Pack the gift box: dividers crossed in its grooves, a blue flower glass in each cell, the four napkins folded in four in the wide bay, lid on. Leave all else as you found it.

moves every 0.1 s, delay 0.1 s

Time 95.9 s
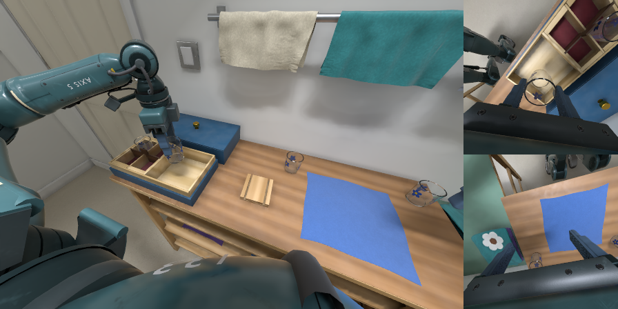C542 R615565277500600500407500538109e634531207 L456574334501600500487500599056e392537302 E522542

L465499510500486500500
L466499509500487500500
L467499509500488500500
L468499509500490500500
L469500509500494501500
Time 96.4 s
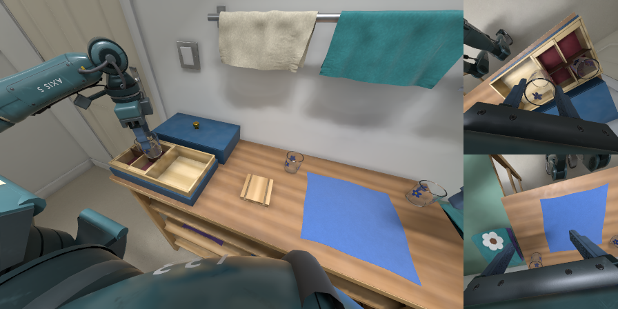C542 R615565277500600500407500538109e634531207 L438574339501600500464501593056e384540292 E522542

L469501509
L471502509
L472502508500500500500
L473502508
L475504507
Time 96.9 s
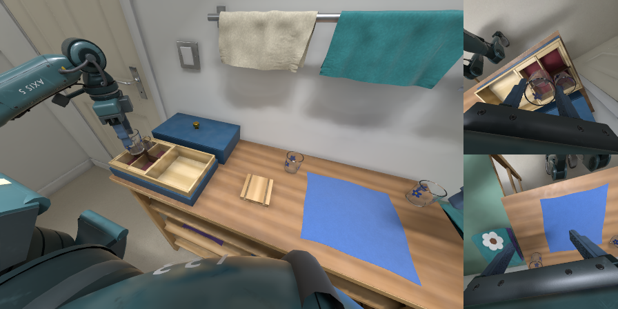C542 R615565277500600500407500538109e634531207 L422574344500600499460501592056e381542285 E522542

L479508506
L483512505
L489515503
L493516502
L497511500
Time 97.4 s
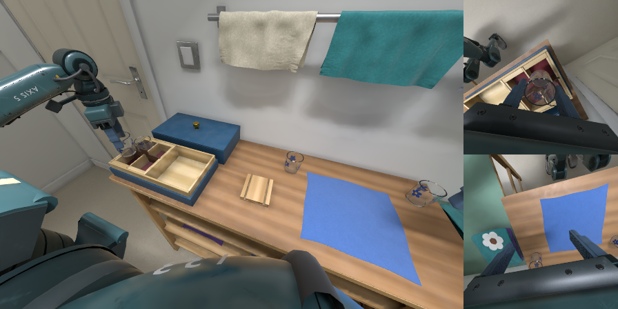C542 R615565277500600500407500538109e634531207 L413580347500600499460501592056e379542282 E522542

hold
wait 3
L500500500
L499502500
L499504500
L500505500
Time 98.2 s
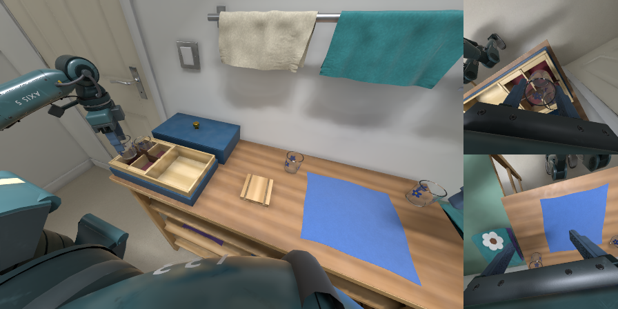C542 R615565277500600500407500538109e634531207 L412583347500600500460500592056e379543281 E522542

L500505500
L500505500
L500505500
L500505500
L500505500
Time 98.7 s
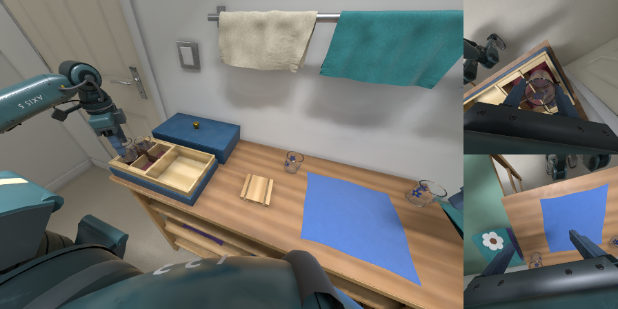C542 R615565277500600500407500538109e634531207 L412585347500600500460500592056e379543280 E522542

L500505500
L500505500
L500505500
L500505500
L500505500
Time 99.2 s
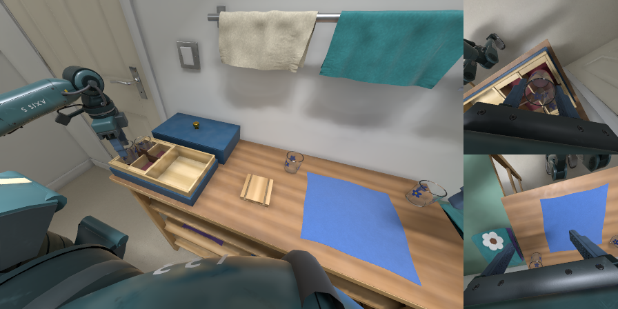C542 R615565277500600500407500538109e634531207 L412588347500600500460500592056e378543280 E522542

L499505500
L499505500
L500505500
L500505500
L500505500
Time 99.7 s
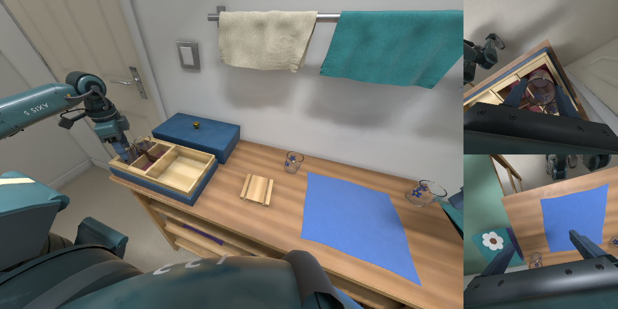C542 R615565277500600500407500538109e634531207 L412591347500600500460500592056e378543280 E522542

L500505500
L500505500
L500505500
L500505500
L500505500
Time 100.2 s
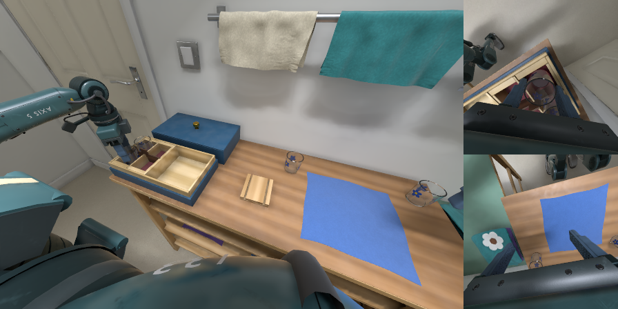C542 R615565277500600500407500538109e634531207 L412594347500600500460500592056e378543279 E522542

L500500500
hold
hold
hold
hold
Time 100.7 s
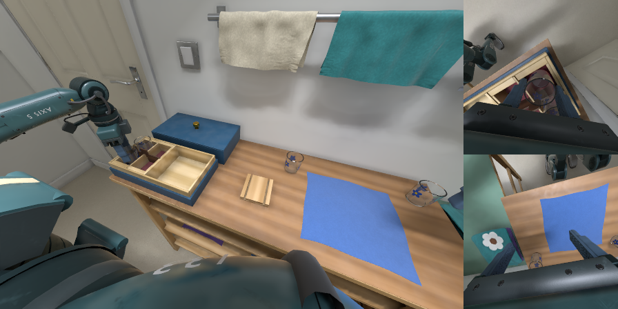C542 R615565277500600500407500538109e634531208 L412594347500600500460500592056e378543279 E522542

hold
L500500500500500500512
hold
hold
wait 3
R501501502501500500500 L500491500
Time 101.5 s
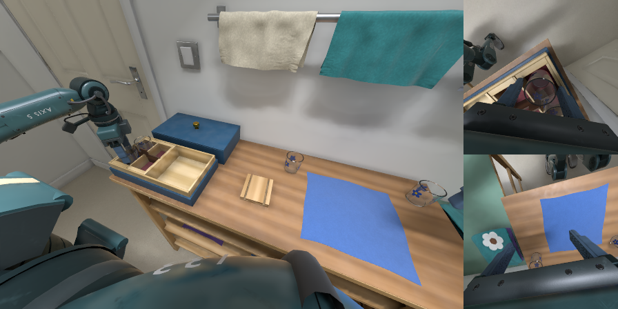C542 R615565277500600500407500538109e634531208 L412594347500600500460500592068e378543279 E522542

R503502503 L501482500
R504502504502500499500 L503479499
R504503504502500499496 L505479499500500500507
R504503504502500499500 L509480498
R504503505502500499496 L514481497500500500507
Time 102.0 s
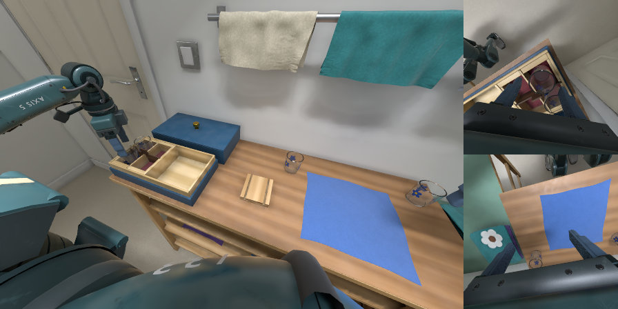C542 R616566279501600503407500538105e634531207 L413585346500600500460500592075e379543280 E522542

R504503505502500499500 L518484497500502500500
R505503505502500499500 L519487497500504500500
R505503506502500499500 L521492497501507501500
R504503506503500499497 L523497498501511502500
R505503506503500499500 L523500499501513502500
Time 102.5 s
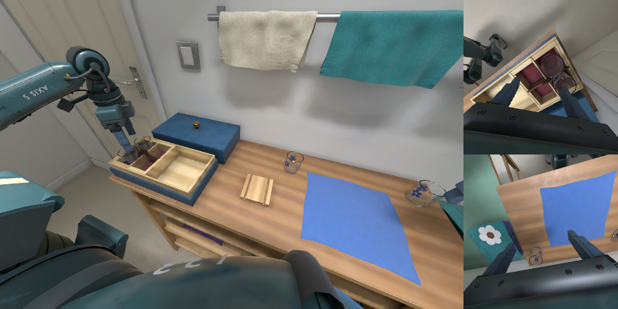C542 R619568282503600507407500538101e634532208 L423578345499600501468499595080e380542285 E522542

R505503506502500499500 L523500499502513501500
R505503506502500499500 L524500498502514501500
R505504506503500499496 L525501498502514502500
R506504506503500499500 L526501499502514502500
R506504507503500499500 L527500499502515502500
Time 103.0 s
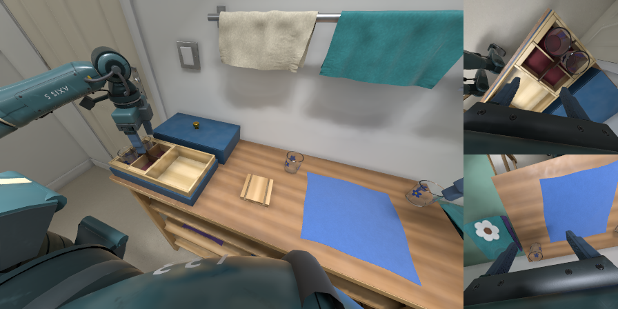C542 R621570285505599512407500538097e634533207 L436578344496600505493495600080e384541291 E522542

R505503507503500499500 L527500499502515502500
R505503507503500499496 L527501498502515502500
R506504507503500499500 L527501498502515502500e511495514
R506504507503500499500 L528501498502516502500
R506504507503500498500 L528500499502516502500
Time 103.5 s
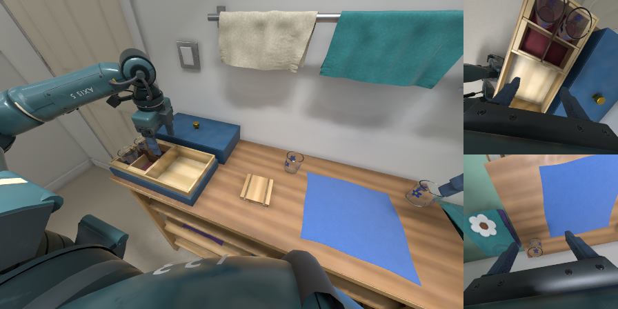C542 R625572289506598517407500538093e634534207 L451579343494599510521491597080e390540299 E522542

R506504507503500498495 L529501498502516502500
R506504507503499499500 L529500498502516502500
R506504507503499499500 L529500499502516502500
R506504507503500499500 L530500499502516502500
R506504507503500499496 L530501498502516501500
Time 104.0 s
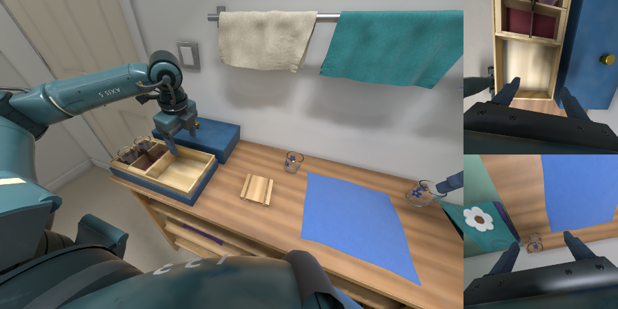C542 R628574293509597522407500537088e634535208 L466579342494599516550489586080e398539309 E522542

R507504507503500499500 L530501498502516502500
R506504507504500498500 L530501498502517502500
R506504508504500498500 L529500499502517502500
R506504508503500499496 L529500498502516502500
R506504507503500499500 L530501498502516502500
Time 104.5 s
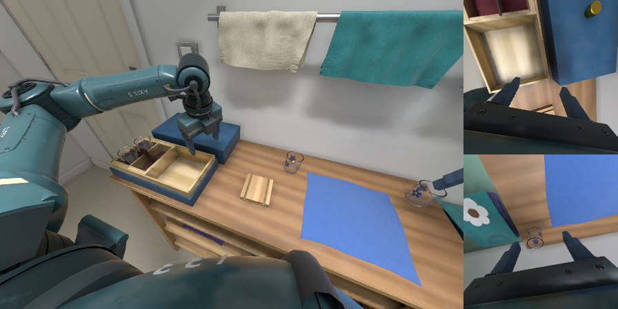C542 R631576297511595528407500537080e634536208 L483579341496598521574489566080e410538318 E522542

R506504507503500499500 L531501498502516502500e524495512
R506504506502500499500 L530500498502516502500
R506505506 L530500498503517502500
R506506506 L530501499502517502500
R505505506 L529501498502516502500
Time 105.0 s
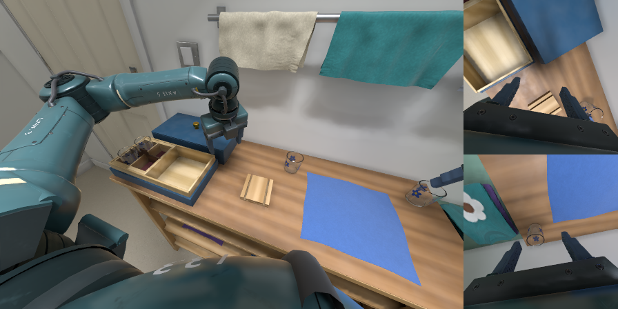C542 R635579300513594531407500537080e634536209 L499579340499597526591490540080e423536324 E522542

R505505506 L529500498502516501500
R505505505 L529500498502516501500
R506505505 L529500498502515502500
R506505505 L528501498502515502500
R505506505 L528500498502515502500
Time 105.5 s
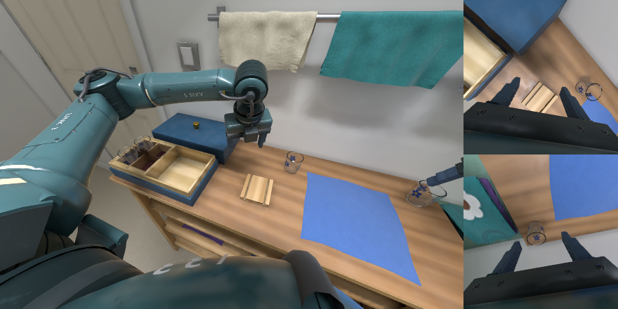C542 R637581303513594531407500537080e634537211 L514580339503596529599493512080e436536328 E522542

R505505505 L527500498502515502500
R505505505 L527500498503514501500
R505505505 L526500498502514501500
R504505505 L525500498502514502500
R504504505 L525501499502514502500
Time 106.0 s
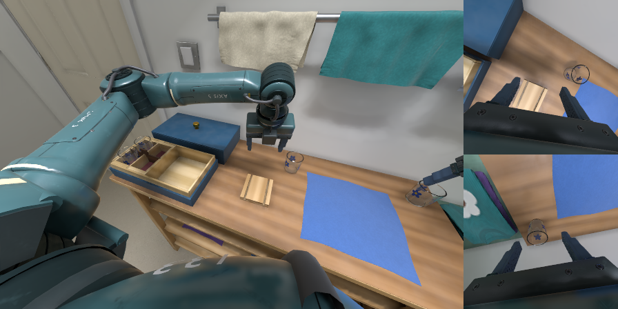C542 R640584306513594531407500537080e634537214 L529580338508595531599496485080e448535329 E522542

R505504505 L524501499502513501500
R505504504 L523502499502512501500
R504504504e499496503 L523504501501509501500
R504504504e499497503 L523507503501506501500e520500498
R504503504 L522509506
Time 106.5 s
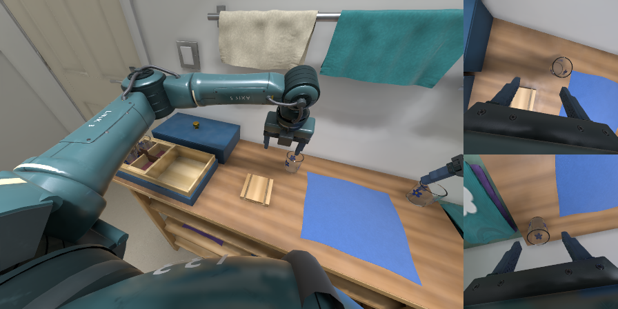C542 R642586308513594531407500537080e634536216 L542580338512594531593500464080e459534329 E522542

R504504504 L521510508
R504504504 L520513508
R503504504 L519511508
R503503503 L518510508
R503503502 L516509507
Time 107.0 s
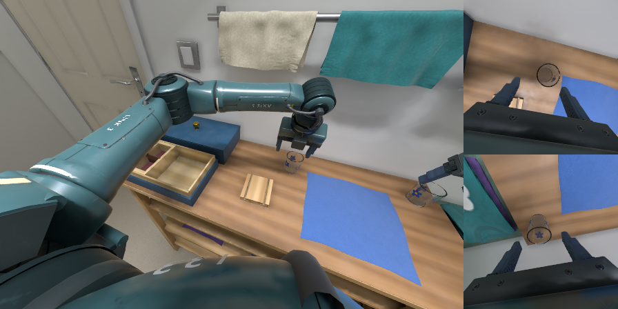C542 R644588310513594531407500537080e634537218 L553587342512594532593500463080e470537327 E522542

L510506504
L504502501
hold
hold
R500500501
hold
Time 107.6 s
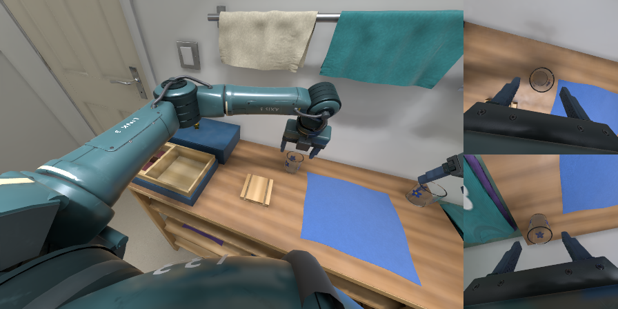C542 R645589311513594531407500537080e634537219 L556589343512594532593500463080e474538326 E522542

R500500500
hold
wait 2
R501507501501500500497 L501507502500500500497
R502513503501500500494 L503514505
R503516504 L504517506500501500500
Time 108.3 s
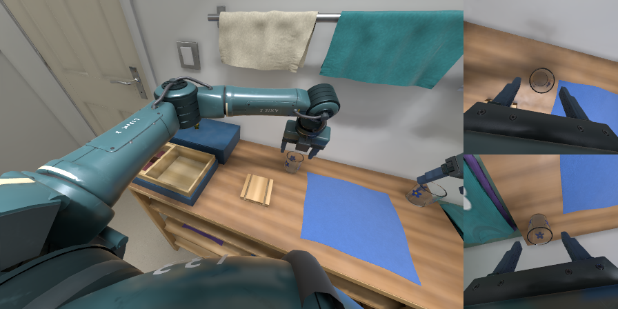C542 R645591311513594532407500537075e634538219 L557591344512594532593500463077e474539326 E522542

R502515504500500500497 L503516506500501500495
R502515503 L503516505
R502515503 L503515505
R502509502 L502510503
hold
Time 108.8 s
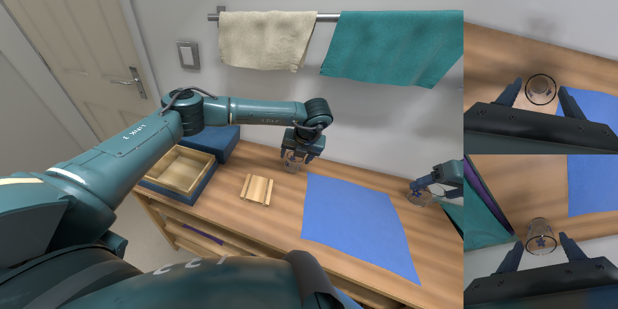C542 R647599313513594532407500537071e634540221 L558599347512594532593500462072e476543325 E522542

hold
hold
R500500500500500500494 L500499500500500500494
hold
R500500500500500500494 L500500500500500500494
hold
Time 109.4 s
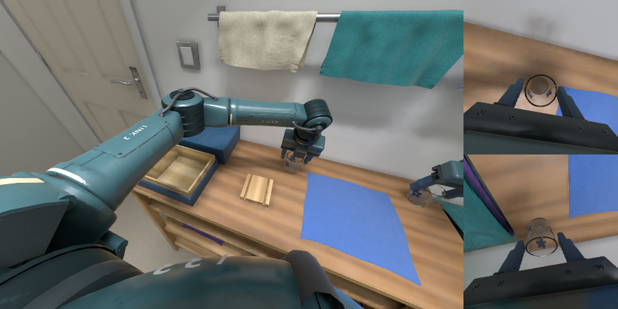C542 R647599313513594532407500537065e634541221 L558599347513594532593500462066e476544325 E522542

R500500500500500500494 L500500500500500500494
hold
R500500500500500500494 L500500500500500500494
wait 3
R499497500 L499491498
R499493499 L499482497
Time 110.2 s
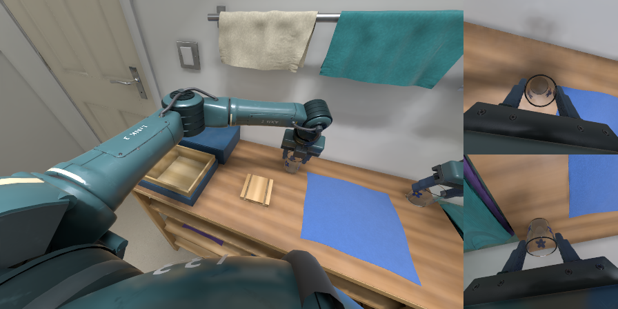C542 R647599313513594532407500537057e634541221 L558599347512594532593500462057e476544325 E522542

R499490498 L497477496
R499490498 L495478494
R499490498 L492478494500498500500
R499490498 L488479493500496499500
R499489497 L484479492500496499500
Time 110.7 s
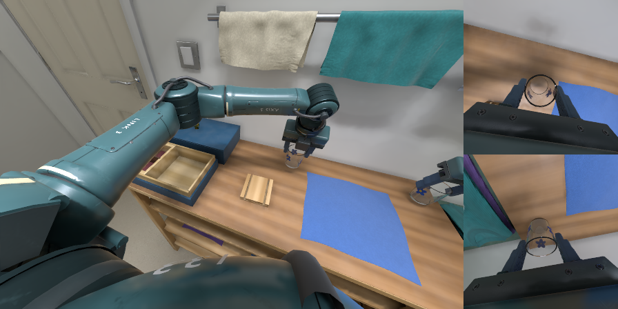C542 R646595312513594532407500537057e634539220 L556589344512594532593500463057e474538326 E522542

R499489497 L482480491500496500500
R498490497 L481480491499495500500
R497490497 L480481491499494500500
R495489496 L480484494500492500500
R494490495 L480489497500490501500
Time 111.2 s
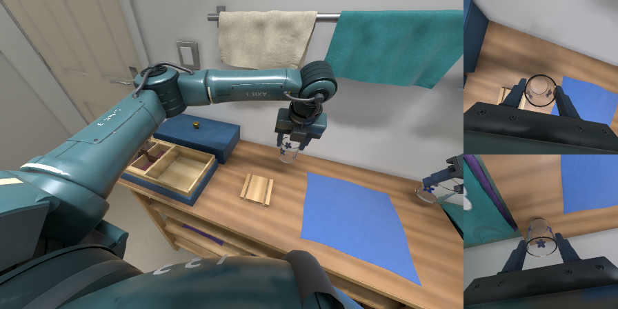C542 R645589311513594532407500537057e634538218 L546578340511594533596499472057e465532327 E522542

R494491495 L479493500500488501500
R494491495 L479497501500486500500
R493490494 L479499502500485500500
R492490493 L478500503500485500500
R492490493 L478500503500485500500
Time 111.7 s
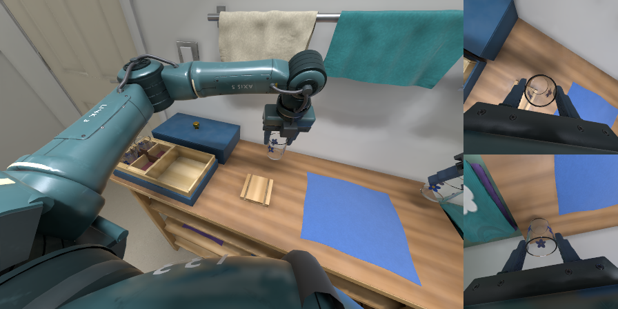C542 R642584308513594532407500537057e634537215 L535575339502594534600500495057e459530328 E522542

R492490494 L477500502500484500500
R491490494 L477499503500484500500
R491490493 L477499503500484500500e486496500
R491491493 L477499503500484500500e487489498
R491491494 L476499502500484501500e486490498
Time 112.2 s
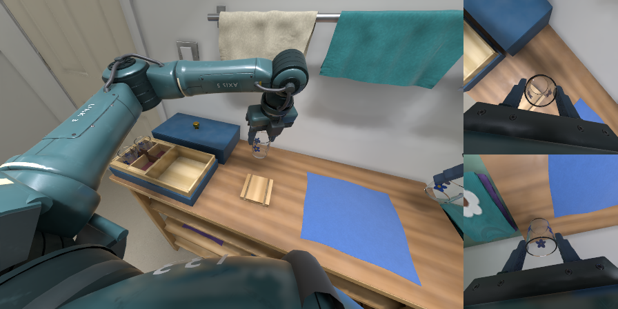C542 R637579304513594532407500537057e634536212 L523575341493594534597499524057e452530328 E522542

R490492494500499500500 L476499502500484501500e486489497
R488493495500498500500e500495496 L476499502500483500500e486487496
R487496496500497500500 L477499502500483500500e486491497
R486497497500496500500 L476499502499483500500e485492497
R485499497500496500500 L476500502499483500500e485491496
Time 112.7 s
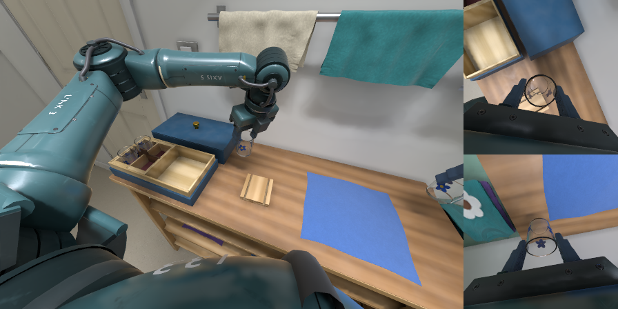C542 R631575302512594533406500535057e634534210 L510574342482594530585499552057e444524327 E522542

R484499497500496500500 L476499502500483500500e485493496
R484499497500495500500 L476499502500483500500e485495496
R484500497500495500500 L476499502500483500500e485493495
R485500497500496501500 L476499502500483500500e485491494
R485499497500496501500 L476499502500483500500e485494495
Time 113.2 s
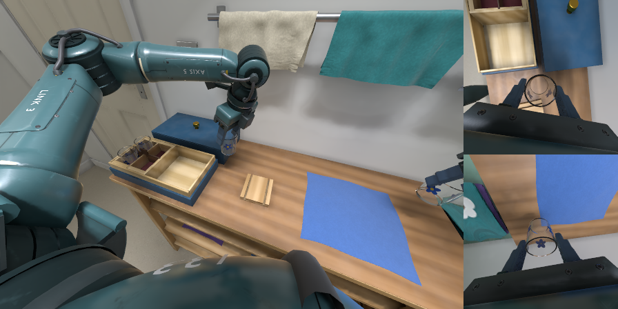C542 R623575300509594534404500527057e634534209 L497574344474594522564499577057e436520324 E522542

R485499497500495500500 L476499502500483501500
R484499497500495500500 L476499501500483501500
R484500497499496500500 L477499502500483500500e485497494
R485500497499496500500 L477499502500483500500e486492492
R485499497500496500500 L477499502500483500500e486494493
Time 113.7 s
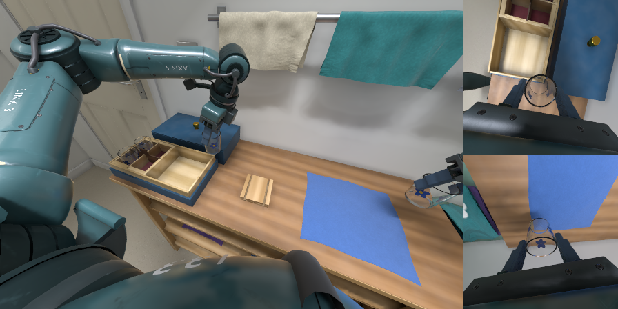C542 R615575298506594534402500519057e634534209 L484574345468594513537500593057e428518322 E522542

R485499497500496500500 L477499501500483500500
R484500497500495500500 L477500501500484500500
R485500497500495500500 L478500501500484500500
R486499497500496500500 L479499501500484501500
R486499497500496500500 L479499501500484501500
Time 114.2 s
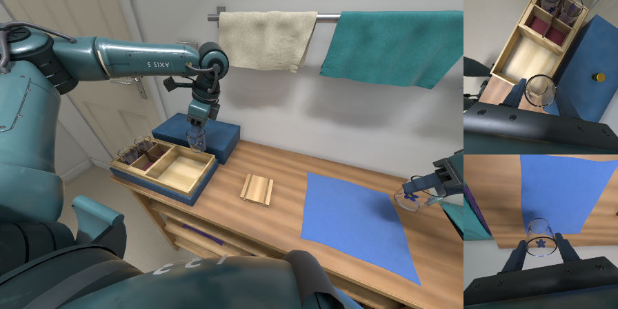C542 R607575297504594534401500511057e634534210 L472574345466594503507499600057e420518318 E522542

R486500497500496500500 L479499502500485500500
R486500497500496500500 L480499502500485500500
R486499498500496500500 L480499501500485500500
R487499498500496500500 L481499501500485500500
R487499497500496500500 L480499502500486500500
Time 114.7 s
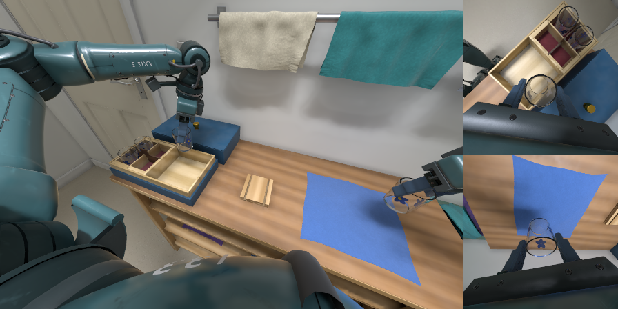C542 R599574295501594534400500503057e634533211 L461573346466594493478499598057e412521315 E522542

R487500497500497501500 L480500503500487500500
R487500498500497501500 L478501506500492500500
R488500498500497500500 L475501508e488502492
R489499498500497500500 L473501510
R489499497500496500500 L473502511
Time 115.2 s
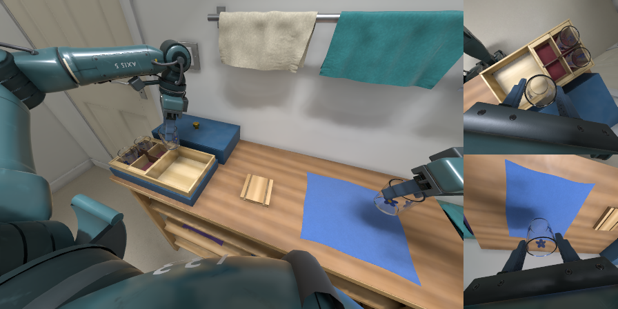C542 R592574294499594534400500497057e634533213 L449574349469594487461500592057e406523312 E522542

R489499498500496500500 L475503510
R489499498500497500500 L477504509
R490500498500498500500 L480508508
R491500498500497500500 L484512506
R491500499500497500500 L489515504
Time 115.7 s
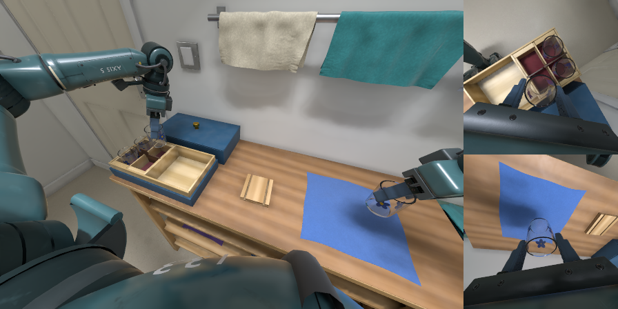C542 R587574293497594534400500491057e634532215 L437576354469594487461500592057e400526308 E522542

R492499499500498500500 L494516503
R495499499 L497511501
hold
R500500499
L501499500
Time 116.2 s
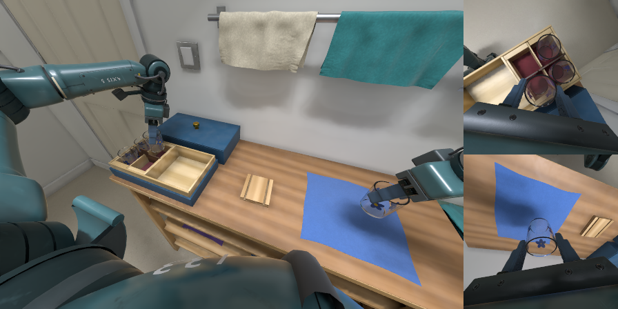C542 R583574293496594534401500488057e633532217 L433582355468594487461500592057e399529307 E522542

hold
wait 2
L500501500
L499503501
L499504501
L499505500
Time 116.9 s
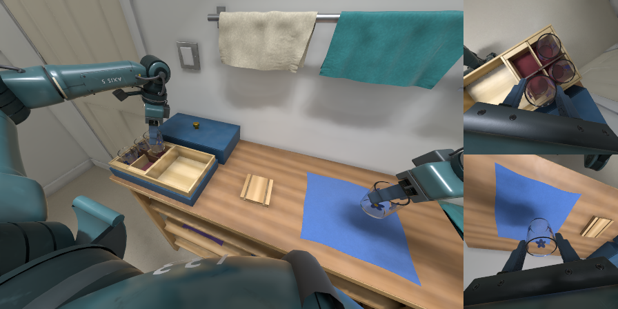C542 R583574292496594534401500488057e633532217 L433583355469594487461500592057e399529308 E522542

L500505500
L500505500
L500505500
L500506500
L500505500
